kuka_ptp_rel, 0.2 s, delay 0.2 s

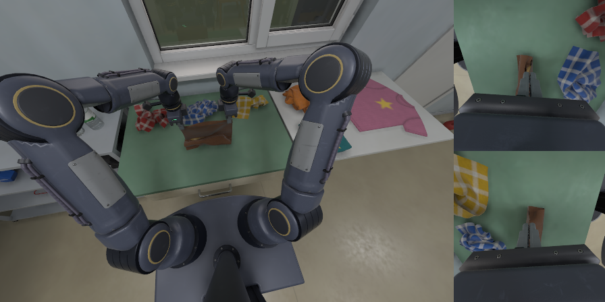R joints -13 36 6 88 -26 64 -58, 498 -105 898, 0 -1 -100, -100 0 0, 2. L joints -14 36 4 89 -24 64 -61, 499 111 899, 0 0 -100, 100 0 0, 2. Torso joints 435. Base. Head -10 60. Camera 39 -12 1432, 49 -9 -87, -18 -98 0

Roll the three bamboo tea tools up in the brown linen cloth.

R: PTP_REL {A1 -0.19, A2 -0.88, A3 0.11, A4 0.84, A5 0.10, A6 0.13, A7 0.27}
R: GRIP(2.9)
L: PTP_REL {A1 -0.21, A2 -0.84, A3 0.08, A4 0.86, A5 0.05, A6 0.08, A7 0.27}
L: GRIP(2.8)
